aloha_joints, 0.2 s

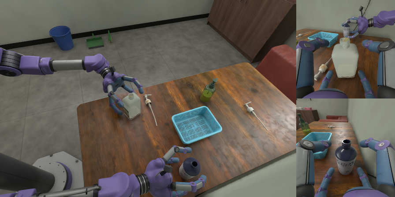R joints 36 -7 41 51 -12 80, 911 -105 838, 92 23 -31, -3 -76 -65, 125, tips 0 -73 179, 73 0 179, 0 72 179, -73 0 179. L joints 11 19 75 110 -68 69, 692 217 852, 58 -76 -28, -46 -59 66, 142, tips 0 81 179, 81 0 178, 0 -81 178, -80 0 179. Camera 729 -221 1471, 7 59 -80, 100 -8 3
[0.199, 0.326, 1.307, 1.917, -1.185, 1.198, 0.73, 0.000, 0.081, 0.179, 0.081, 0.000, 0.178, 0.000, -0.081, 0.178, -0.080, 0.000, 0.179, 0.635, -0.130, 0.715, 0.888, -0.203, 1.396, 0.64, 0.000, -0.073, 0.179, 0.073, 0.000, 0.179, 0.000, 0.072, 0.179, -0.073, 0.000, 0.179]

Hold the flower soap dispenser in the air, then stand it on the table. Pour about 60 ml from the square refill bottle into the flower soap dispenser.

[0.166, 0.373, 1.360, 1.955, -1.186, 1.222, 0.73, 0.000, 0.081, 0.179, 0.081, 0.000, 0.178, 0.000, -0.081, 0.179, -0.081, 0.000, 0.179, 0.552, -0.133, 0.882, 0.659, -0.280, 1.661, 0.64, 0.000, -0.073, 0.179, 0.073, 0.000, 0.179, 0.000, 0.073, 0.179, -0.072, 0.000, 0.179]
